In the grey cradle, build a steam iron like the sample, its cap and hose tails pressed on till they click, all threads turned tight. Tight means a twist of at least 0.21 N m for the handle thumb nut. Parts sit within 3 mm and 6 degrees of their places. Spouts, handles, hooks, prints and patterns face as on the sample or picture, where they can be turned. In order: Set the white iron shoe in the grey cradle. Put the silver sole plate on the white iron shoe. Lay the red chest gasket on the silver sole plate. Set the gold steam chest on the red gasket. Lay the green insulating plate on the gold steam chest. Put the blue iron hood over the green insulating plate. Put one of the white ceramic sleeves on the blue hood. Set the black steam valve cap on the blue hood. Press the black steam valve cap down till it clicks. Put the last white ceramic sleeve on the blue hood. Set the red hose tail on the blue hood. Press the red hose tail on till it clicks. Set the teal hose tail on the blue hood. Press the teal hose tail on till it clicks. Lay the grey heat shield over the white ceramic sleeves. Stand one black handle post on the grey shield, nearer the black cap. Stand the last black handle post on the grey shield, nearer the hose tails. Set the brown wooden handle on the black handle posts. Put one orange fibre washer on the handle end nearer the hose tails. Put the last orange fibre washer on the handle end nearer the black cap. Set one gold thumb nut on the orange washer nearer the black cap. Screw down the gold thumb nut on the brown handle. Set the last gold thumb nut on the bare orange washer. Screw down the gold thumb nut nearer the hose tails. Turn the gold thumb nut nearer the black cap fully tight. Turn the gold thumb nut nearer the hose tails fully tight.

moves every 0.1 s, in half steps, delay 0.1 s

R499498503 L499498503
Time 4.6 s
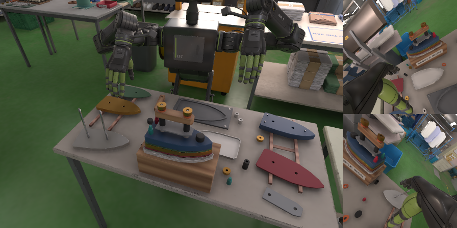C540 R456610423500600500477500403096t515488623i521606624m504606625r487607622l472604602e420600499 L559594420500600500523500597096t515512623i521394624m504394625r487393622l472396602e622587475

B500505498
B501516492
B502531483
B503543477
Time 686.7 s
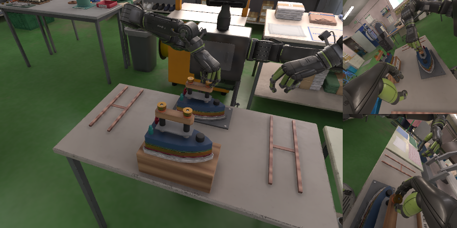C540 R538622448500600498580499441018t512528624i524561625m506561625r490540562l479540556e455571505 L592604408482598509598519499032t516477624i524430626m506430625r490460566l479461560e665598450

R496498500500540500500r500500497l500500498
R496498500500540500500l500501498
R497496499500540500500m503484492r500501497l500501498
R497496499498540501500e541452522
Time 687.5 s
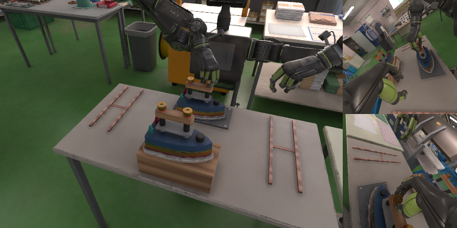C540 R538622448500600498535498406016t509530623i525561625m508561625r490541557l478541552e468553514 L592604408482598509598519499032t516477624i524430626m506430625r490460566l479461560e665598450

R501496506500524500500t513533486i496483493r500502499
R500496504500510500500
Rt517533486m494481490
hold
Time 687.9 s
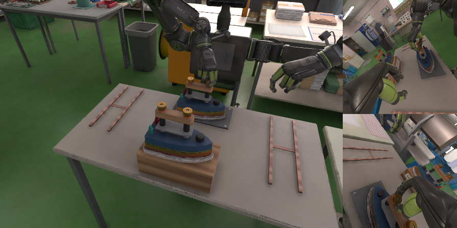C540 R538622448500600498518498402015t508530623i524560625m511560625r490543556l478542551e474548516 L592604407482598509598519499032t516477624i524430626m506430625r490460566l479461560e665598450

Rt514526490i497487495m496484492
Rt505509498i499495499m501495498
Rt498498500i500500499m504505502
Rt498496500i500502500m503507502
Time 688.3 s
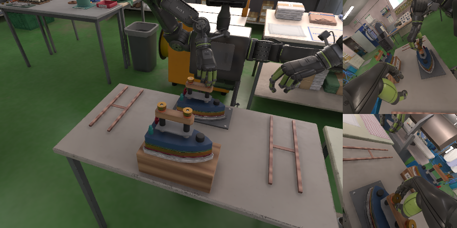C540 R537622448500600498518498402014t511530623i525562625m507556623r490543556l478542551e474548516 L591604407482598509598518499032t516477624i524430626m506430625r490460566l479461560e665598450

Rt498495500i500503500m503508501
R503498505t503493500i499508500m501511500r500498503l500499501
Rt505496501i499506500m499510500r500499503l501498505
Rm497505500r500498507l500499504
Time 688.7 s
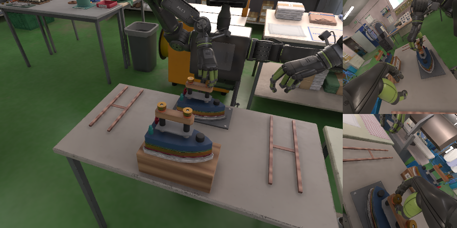C540 R538621448500600498518498402027t509524623i525566625m510567625r490543556l478541551e475548516 L592604408481598509598519499032t516477624i524430626m506430625r490460566l479461560e665598450

Rt503501501m497500500r500499504l500499503
Rl500500502
Rt502501500r500500502
Rl501500502
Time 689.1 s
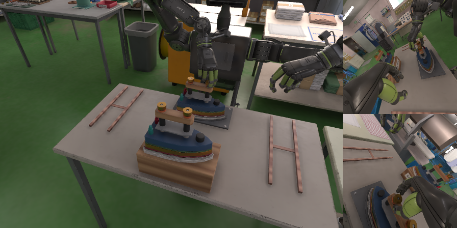C540 R538622448500600498518498402032t514523624i524570625m507571625r490541562l478540557e474548516 L592604408482598509598519499032t516477624i524430626m506430625r490460566l479461560e665598450

Rr500500502
R498496501t500498500i500502500m499501500r500500502l500500502
R501484502
R499472503500498500500
R491466505498490501500m500501500r500499501l501499501
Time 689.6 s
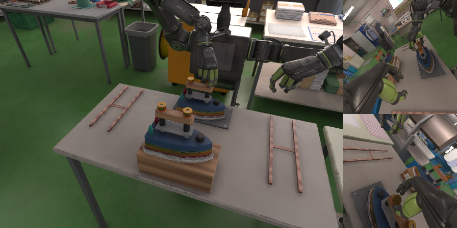C540 R538620448500600498518498402035t515522624i524572625m506572625r490541565l478540559e474548516 L592604408482598509598519499032t516477624i524430626m506430625r490460566l479461560e665598450

R484470509500480500500
R477482511500470500500
R472492512500464500500
R472498512500464500500e446540504
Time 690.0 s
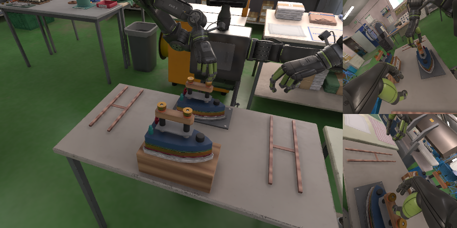C540 R534615450500600498534498406035t515522624i524572625m506572625r490540566l479539560e466552518 L592604408482598509598519499032t516477624i524430626m506430625r490460566l479461560e665598450

R474498511500464500500e451542503
R475498512500464500500e452546500
R473498513500462500500e455548498
R473498513500462500500
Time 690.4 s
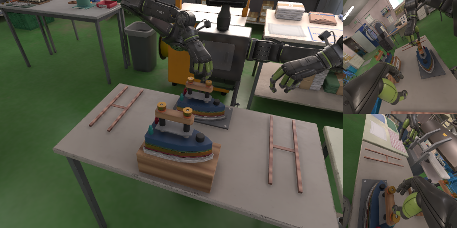C540 R529615452500600498558498419035t515522624i524572625m506572625r490540566l479539560e455562518 L592604408481598509598519499032t516477624i524430626m506430625r490460566l479461560e665598450

R470500513500464500500
R472500512500464500500
R475500512500466500500
R478502510501470502500
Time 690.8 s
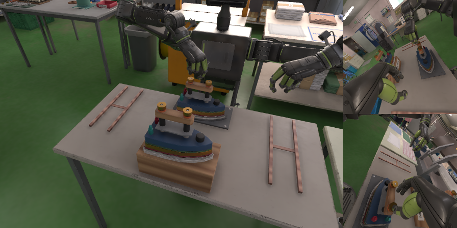C540 R523615454500600497578498437035t515522624i524572625m506572625r490540566l479539560e447572518 L591604408482598509598519499032t516477624i524430626m506430625r490460566l479461560e665598450

R482504508501476502500
R488514507500482500500
R492522507500488500500e493514500
R496526505e496508500
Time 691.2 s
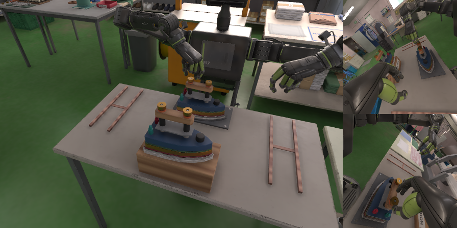C540 R520617455500600498587499451035t515522624i524572625m506572625r490540566l479539560e443578517 L592604408482598509598519499032t516477624i524430626m506430625r490460566l479461560e665598450

R497524502e496508500
R499516503e497506499
Re500502500
hold
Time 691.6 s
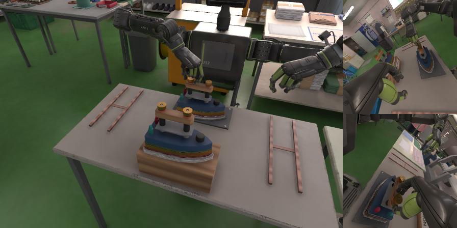C540 R519622455500600498588499452035t515522624i524572625m506572625r490540566l479539560e443580517 L591604408482598509598519499032t516477624i524430626m506430625r490460566l479461560e665598450

hold
R498498501t500505500i500496500m500495500
hold
Ri500496500m500495500
Rt500504500i500496500m500495500
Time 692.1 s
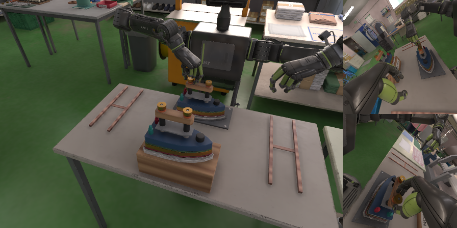C540 R519622455500600498588499452029t515525624i524569625m506569625r490540566l479539560e443580517 L591604408482598509598519499032t516477624i524430626m506430625r490460566l479461560e665598450

Rt500499500i500496500m500495500
R499498503500502500500i500496500m500495500
Ri500496500m500495500
Ri500496500m501500500
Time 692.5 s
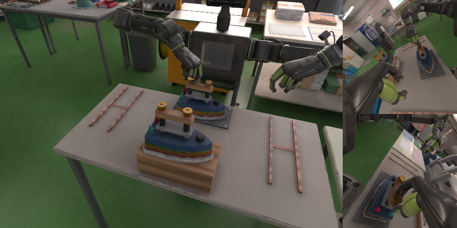C540 R519622455500600498587499451024t515525624i524565625m506564625r490540566l479539560e443580517 L591604408482598509598519499032t516477624i524430626m506430625r490460566l479461560e665598450

Ri500496500
R498498504500504500500t501512498i499496499m500494498r500500499l500500499
R498498504500518500500t502523493i498491496m499488495r500500497l500500497
R498498504499532498500t502523493i498490496m499488495l501500497
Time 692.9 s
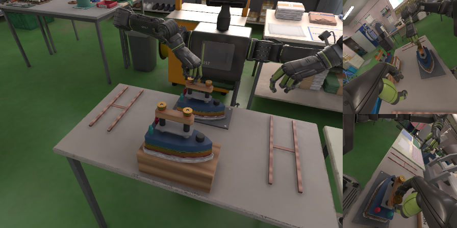C540 R519622455500600498586499449021t515527624i524562625m507562626r490540566l479539559e443580517 L592604407482598509598519499032t516477624i524430626m506430625r490460566l479461560e665598450

R499498503499538498500t504525492i498488496m499486494r500500497
R498498501500538500500t506528490i498487495m499484493r500500497l501501497e510466522
R498498501500538500500t508531487i498486494m498482491
R496498500500540500500t509535485i497485494m498480490r500500497l500500498
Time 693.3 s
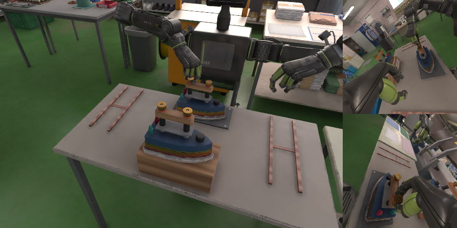C540 R519622456500600498569499428018t511528624i524560624m507563626r490540562l479539555e444575522 L592604408482598509598519499032t516477624i524430626m506430625r490460566l479461560e665598450

R495498499498540501500r500500497l500500498
R495498499498540501500m500479489l500500498
R495498499500542500500i498488495r500501498l500501498
R493498500500542500500e529458511
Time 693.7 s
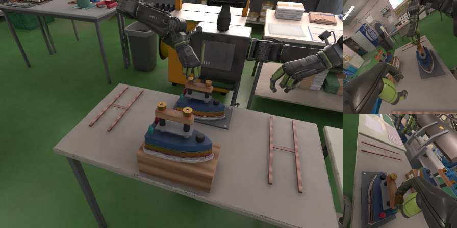C540 R520622456500600498546498411017t509529623i523558624m508564626r490540559l479540553e447568525 L592604408481598509598519499032t516477624i524430626m506430625r490460566l479461560e665598450

R493498500500540500500t514533485m496477488r500501499l500501499
R493498500501538502500
R492498498501526502500t517533486i497490496m496475487r499501499l500501499
Rt518531486i496488495m501477488
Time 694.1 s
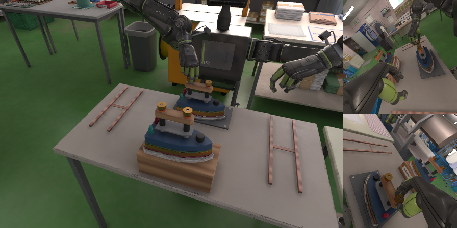C540 R520622456500600498521498402014t507531622i525558624m503564625r491541557l479541552e453560526 L592604408481598509598519499032t516477624i524430626m506430625r490460566l479461560e665598450

R492496498
Rt518532486r500501499
Rt514525491i497490496m498482492
R499498503500502500500t503509498i499494498m498495498
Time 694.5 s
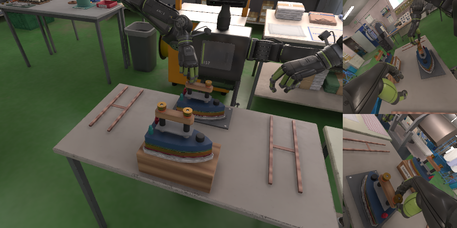C540 R519622455500600498519498402017t510530623i524561625m509562625r490542556l478541551e454559526 L591604408482598509598519499032t516477624i524430626m506430625r490460566l479461560e665598450

Rt497500499i501498499m499502500r500499501
Rt497498499i500501499m499505500
Rt499496499i500503499m500506500
Rt504494501i499507500m499507500r500499504l500499504
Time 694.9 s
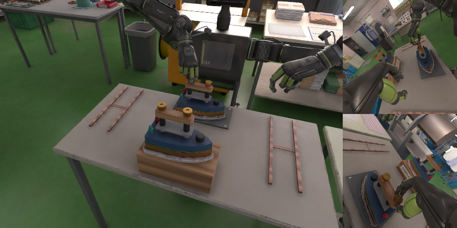C540 R519622455500600498518498402021t508528623i526563624m507566625r490541557l478541551e454559526 L592604408482598509598519499032t516477624i524430626m506430625r490460566l479461560e665598450

Rt506495501i498508501m499504500l500499503
Rt505498501i498505501r500500507l500500504
Rt503500501i499502501r500500505l500500503
Rt502500501m500499500r500501503l500500503
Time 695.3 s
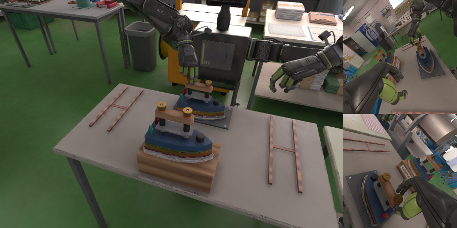C540 R519622455500600498518498402033t513523624i524570625m506571625r490540563l478541555e454559526 L592604408482598509598519499032t516477624i524430626m506430625r490460566l479461560e665598450

Rr500500502
Rt501500500l500500502
hold
Rl501499502
R498498501
R498498501500494500500
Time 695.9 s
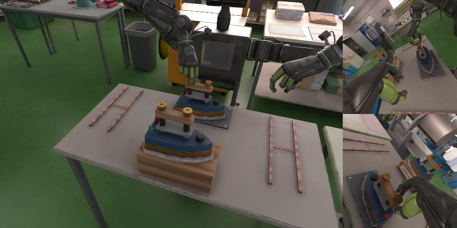C540 R519622455500600498518498402032t515523624i524570625m506570625r490540566l478540559e454559526 L592604408482598509598519499032t516477624i524430626m506430625r490460566l479461560e665598450

R498498501500466500500
R498498501500438500500
R497498502500424500500e452566486
R498498501500420500500
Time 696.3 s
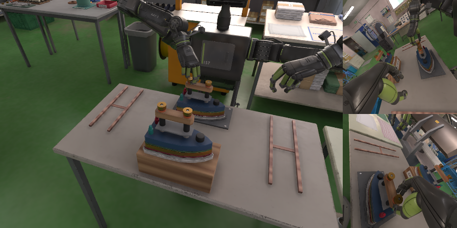C540 R519622455499600498547499412032t515523624i524570625m506570625r490540566l479540560e449566525 L592604408482598509598519499032t516477624i524430626m506430625r490460566l479461560e665598450

R500498500500420500500
R498500501499426498500e483554463
R499500503499452498500
R499498503
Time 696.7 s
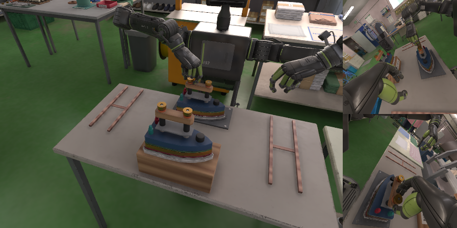C540 R519622455501600498586499449032t515523624i524570625m506570625r490540566l479540560e443579518 L591604407482598509598519499032t516477624i524430626m506430625r490460566l479461560e665598450

hold
hold
Rt500504500i500495500m500495500
hold
